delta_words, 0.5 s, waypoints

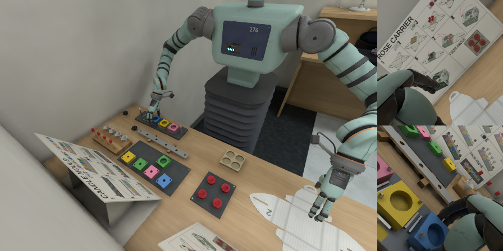R -215 634 758, 0 100 0, -54 0 -84, 45, tips 12 10 105, 18 68 105, 3 68 106. L 339 486 211, 0 100 0, 56 0 83, 81, tips 13 10 103, 18 -89 104, 3 -89 105. Base. Camera 1467, -2 67 74, 100 3 0

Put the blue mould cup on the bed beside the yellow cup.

R down 3 open 11t500494500i500506500m500506500 L right 0 tipaway 0
